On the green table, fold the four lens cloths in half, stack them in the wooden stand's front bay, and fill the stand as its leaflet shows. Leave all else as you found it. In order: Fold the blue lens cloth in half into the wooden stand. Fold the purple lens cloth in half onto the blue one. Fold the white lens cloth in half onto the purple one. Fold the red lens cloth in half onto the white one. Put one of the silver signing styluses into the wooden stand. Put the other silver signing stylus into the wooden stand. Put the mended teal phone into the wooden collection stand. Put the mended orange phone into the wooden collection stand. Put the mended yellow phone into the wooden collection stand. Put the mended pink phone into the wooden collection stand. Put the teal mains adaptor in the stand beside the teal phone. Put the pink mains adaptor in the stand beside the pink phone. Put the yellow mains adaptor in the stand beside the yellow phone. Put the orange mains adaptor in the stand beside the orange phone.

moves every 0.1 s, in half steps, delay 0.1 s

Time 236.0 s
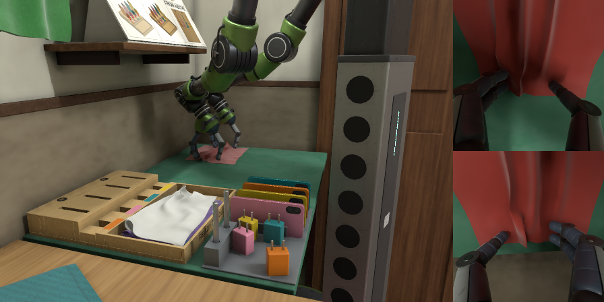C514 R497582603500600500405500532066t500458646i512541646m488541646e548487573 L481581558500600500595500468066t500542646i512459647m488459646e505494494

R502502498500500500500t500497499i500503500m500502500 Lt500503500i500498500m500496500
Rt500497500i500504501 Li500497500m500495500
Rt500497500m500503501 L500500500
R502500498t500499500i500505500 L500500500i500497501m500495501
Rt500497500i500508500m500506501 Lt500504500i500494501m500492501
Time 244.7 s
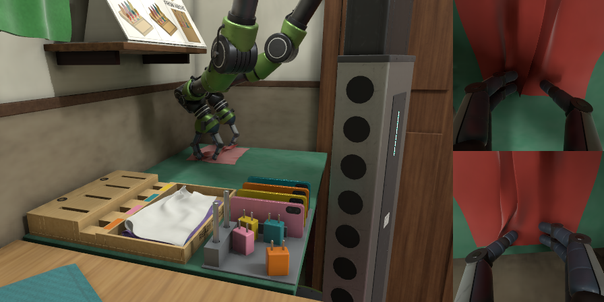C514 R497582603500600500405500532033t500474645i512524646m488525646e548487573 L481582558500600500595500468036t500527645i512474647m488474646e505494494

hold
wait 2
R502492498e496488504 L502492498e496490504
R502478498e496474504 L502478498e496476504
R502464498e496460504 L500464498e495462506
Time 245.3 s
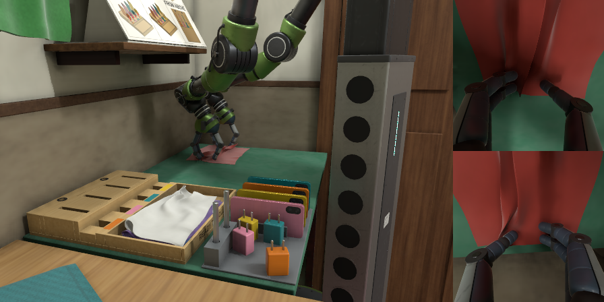C514 R497581603501600500405501532033t500474645i512524646m488525646e548486573 L481581558500600500595500468036t500527645i512474647m488474646e505493494

R502460498e496456504 L500460498e495458506
R502468498e496466504 L500470498e495468506
hold
hold
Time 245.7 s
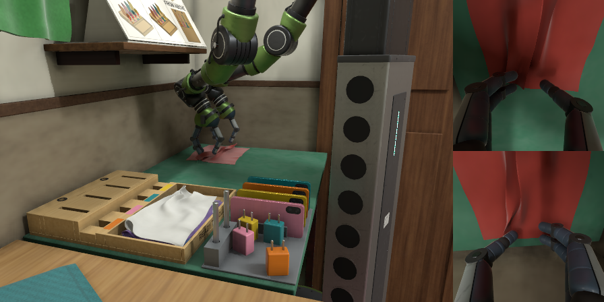C514 R497576603501600500405501532033t500474645i512524646m488525646e548480573 L481576558500600500595500468036t500527645i512474647m488474646e505487494

hold
hold
R508496497502500504500t500499500i500502500m500501500 L510496497502500504500t500501500i500499500m500499500
R517496494503500510500t500496500i500504500m500504500 L519494494503500508500t500503500i500497500m500498500
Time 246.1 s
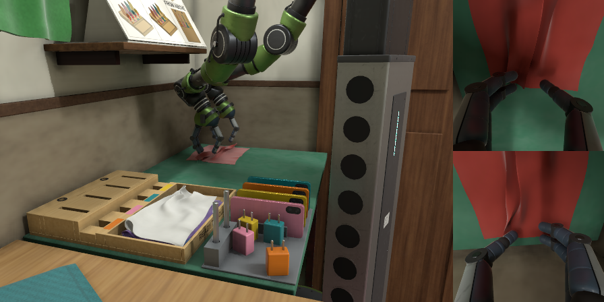C514 R497575603500600500405500532034t500474645i512525646m488525646e549481573 L481575558500600500595500468036t500527645i512474647m488474646e505487494

R529494489504500517500 L531492489506500517500
R540490484506500523500t500496500i500504500m500504500 L542492486508500521500t500503500i500497500m500497500
R550490481506500521500 L552492484508500521500i500498500
R557492478506500519500t500498500i500503500m500502500 L556494480506500517500t500502500i500498500m500497500
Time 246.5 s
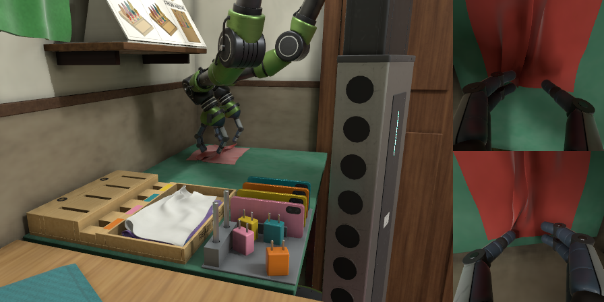C514 R502574601490599503406490532042t500470645i512529646m488529646e562488566 L487574557490599503594511468043t500531645i512471647m488471646e512491486

R561498478 L561498478
R563504479i500501500 L561504478m500499500
R560510480500500500500 L556510480500500498500
R556514480498500496500 L552514482498500496500
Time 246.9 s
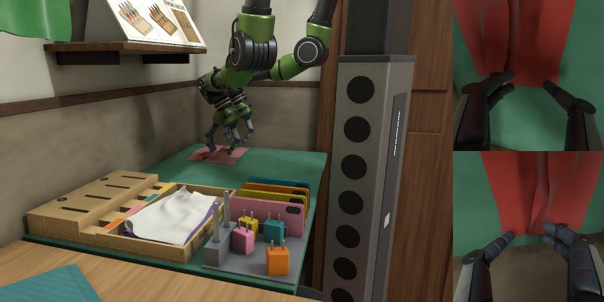C514 R512575598485599504406485532045t500468645i512531646m488530646e575492560 L496575553486599505594515469045t500532645i512470647m488469646e517493478

R548518483497500490500 L546516485497500492500
R540520484496500485500 L538520488495500487500
R529522489496500483500 L527522491496500483500
R519522492496500483500 L517522494496500483500
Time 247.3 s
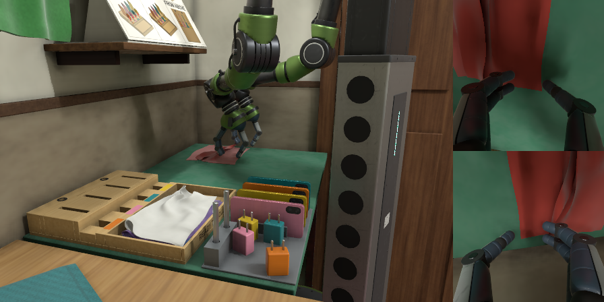C514 R519578596492600502406491532045t500468645i512531646m488530646e577492559 L503578551491600503594509468045t500532645i512470647m488469646e517493478

R511518495495500487500 L511518495498500486500
R506514497497500490500 L506516497497500490500
R504510496 L504510496
R502506498498500496500 L502506498498500496500
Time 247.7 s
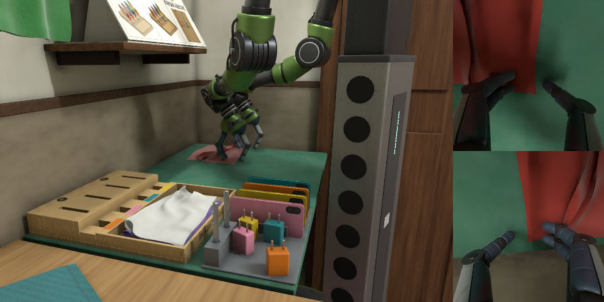C514 R520581595498600500405498532045t500468645i512531646m488530646e574492561 L504581551498600501595502468045t500532645i512470647m488469646e516492481

hold
hold
R502500498 L500500498
hold
hold
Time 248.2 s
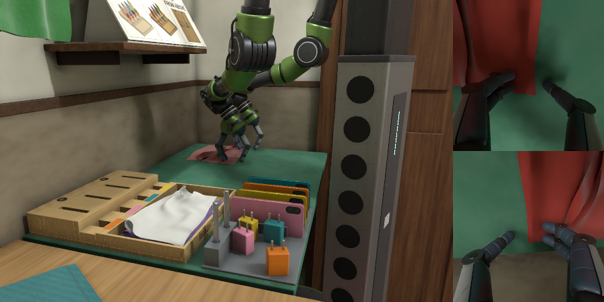C514 R520582595499600500405499532045t500468645i512531646m488530646e573491561 L504581551499600500595501468045t500532645i512470647m488469646e516492481

hold
hold
L504498498
hold
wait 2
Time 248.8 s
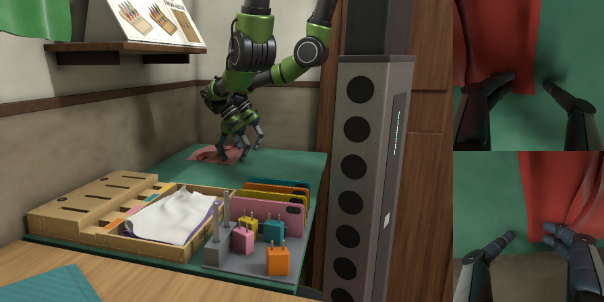C514 R520582595499600500405499532045t500468645i512531646m488530646e573491561 L505581551499600500595501468045t500532645i512470647m488469646e516492481

hold
L500500498
R500500498
R500502498 L500502498
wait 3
R504500498 L502500498
R506502499 L506502497
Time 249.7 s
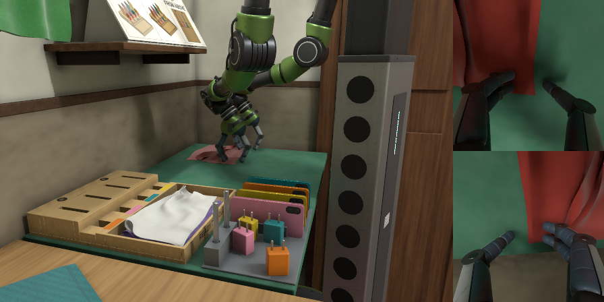C514 R520582595499600500405499532045t500468645i512531646m488530646e573491561 L505582551499600500595501468045t500532645i512470647m488469646e516492481

R510502497m500501500 L511502495
R515500496m500501501 L515500494
R519502492 L519502492
R525502491 L523502490
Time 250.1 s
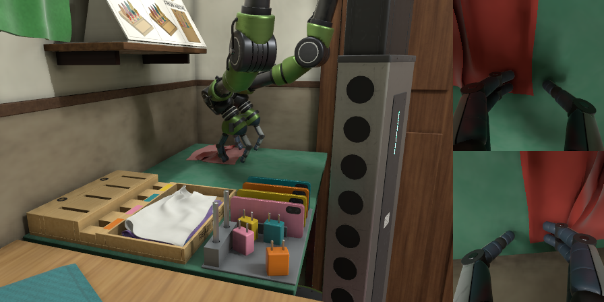C514 R521582595499600500405499532047t500468645i512531647m488535647e574492560 L506582550499600501595501468047t500532645i512469647m488467647e517492480

R529502489m500496500 L527502491m500504500
R531504489m500493499 L529500489
R531502489m500491499 L532502487m500506500
R531502489m500490499 L532502487
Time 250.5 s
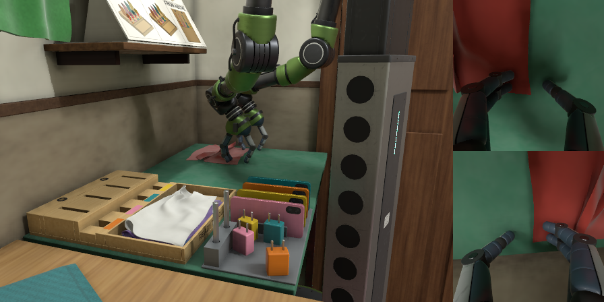C514 R525582593498600500405498532048t500468645i512531647m488536647e578493558 L510582549498600501595502468047t500532645i512469647m488466647e518493478

R533502490m500490499 L531502489m500507500
R531502489m500491499 L529502489m500508499
R531504489m500492499 L530502487m500508499
R531504489m500493499 L530502487m500509499
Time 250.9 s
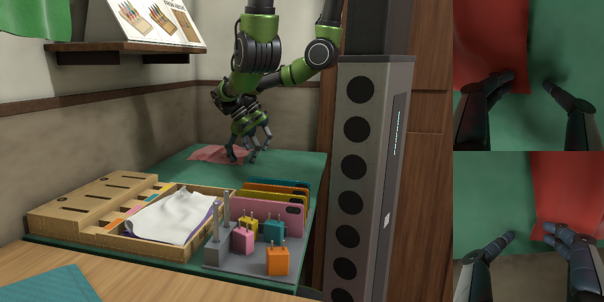C514 R530582592498600500405498532045t500468645i512531647m488531647e582493556 L514582548498600501595502468047t500532645i512469647m488467647e519493475

R529502489m500493499 L529502489
R529502489 L527502489
R523502490 L521502490
Ri500497500m500500501
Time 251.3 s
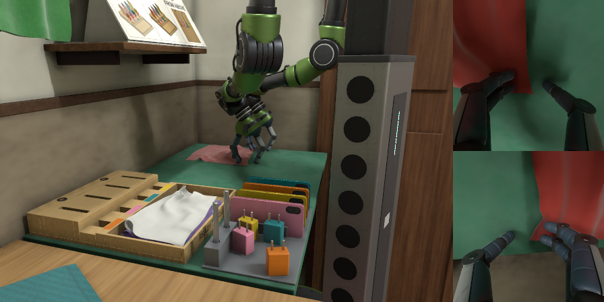C514 R533582591498600500405498532044t500469645i512534647m488525646e586494554 L518582546498600501595502468045t500532645i512469647m488470647e520493473

Rt500499501i500495500m500504501 Lm500505499
Ri500494500m500505501
Rm500506500
Ri500494499
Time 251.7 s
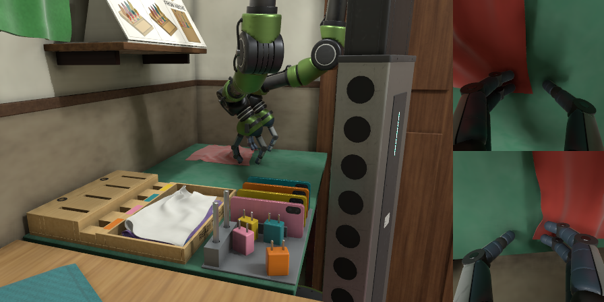C514 R534582591499600500405499532044t500469646i512533647m488528646e586494554 L518582546499600501595502468044t500532645i512468647m488473646e520493473

Rt500498500i500494499m500505500 Li500502500m500501500
hold
Lm500499500
Rt500497500i500498500 Lm500498500
Rt500497500i500499500 Li500503499m500497500
